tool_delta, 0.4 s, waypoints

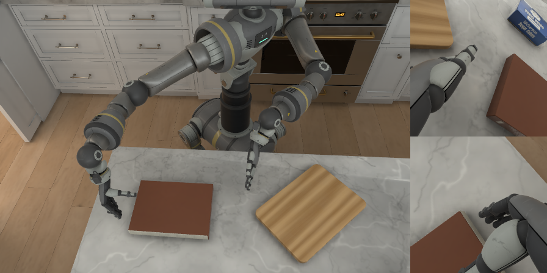R -311 928 483, 79 59 -18, -61 70 -39, 81, tips 13 -10 103, 18 89 104, 3 90 105, -11 90 102, -24 88 86. L 43 912 610, -91 37 -19, -37 -51 78, 24, tips 47 -87 63, 22 -118 85, 3 -129 86, -15 -122 82, -34 -105 70. Camera 1020, -4 77 63, 100 6 0

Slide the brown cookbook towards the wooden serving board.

R498514524501509516500 L500500499498503500501t500500500i501498497m500501501r500500500l500500500
